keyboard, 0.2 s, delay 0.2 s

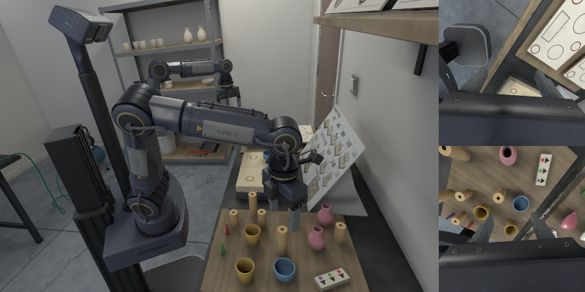R 107 446 464, 0 100 1, 41 1 -91, 70. L 8 407 1205, 3 99 -10, 96 0 27, 90. Base. Camera 644, -5 45 89, 99 12 0

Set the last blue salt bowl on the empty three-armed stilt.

R> f45 s4
